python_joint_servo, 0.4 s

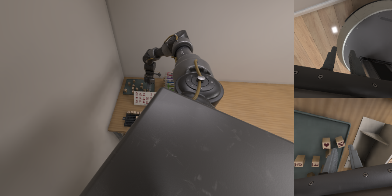R joints 83 69 -121 75 -57 21 42, 396 -583 920, -9 23 -97, -82 54 21, 26. L joints 7 11 -119 30 -1 -17 119, 73 254 480, 0 0 -100, 0 -100 0, 30. Torso joints 884. Base. Head -58 53. Camera 90 -63 1572, 32 -51 -80, -85 -53 0
right.servo_j([1.455, 1.200, -2.115, 1.309, -0.987, 0.360, 0.741])
right.gripper.move(0.026)
left.servo_j([0.121, 0.195, -2.081, 0.523, -0.018, -0.295, 2.075])
left.gripper.move(0.030)
torso.move(0.884)
base.move(0.000, 0.000, 0.000)
head.move(-1.010, 0.919)

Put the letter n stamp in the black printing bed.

right.servo_j([1.426, 1.187, -2.115, 1.301, -0.962, 0.358, 0.733])
